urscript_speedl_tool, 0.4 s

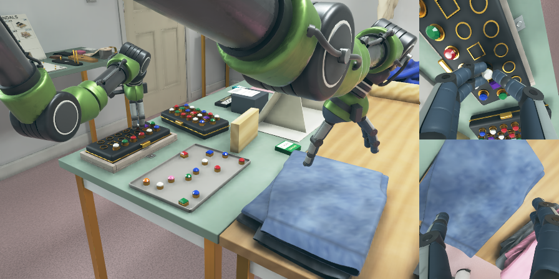R 281 343 670, 12 98 15, 97 -15 20, 126, tips 0 -75 146, 12 74 147, -12 74 147. L -237 428 1043, 0 100 0, -34 0 94, 7, tips 0 13 145, 12 -12 146, -12 -11 147. Camera 503, 0 42 91, 100 1 0

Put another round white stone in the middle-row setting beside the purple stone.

speedl(in_tool([0.000, 0.000, 0.000, 0.00, 0.00, 0.00]), a=5) # right
rq_move(0) # right
set_thumb([0.000, 0.000, 0.000]) # right
set_index([0.000, 0.000, 0.000]) # right
set_middle([0.000, 0.000, 0.000]) # right
speedl(in_tool([0.002, -0.005, 0.024, 0.00, 0.00, 0.00]), a=5) # left
rq_move(255) # left
set_thumb([0.000, 0.000, 0.000]) # left
set_index([0.000, 0.000, 0.000]) # left
set_middle([0.000, 0.000, 0.000]) # left
